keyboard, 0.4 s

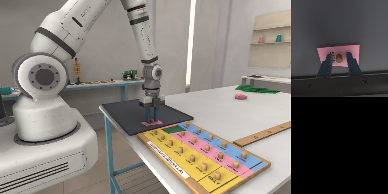R 30 294 696, -1 100 1, 88 0 48, 30. Base. Camera 318, 0 25 97, 100 0 0

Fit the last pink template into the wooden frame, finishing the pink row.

> x30
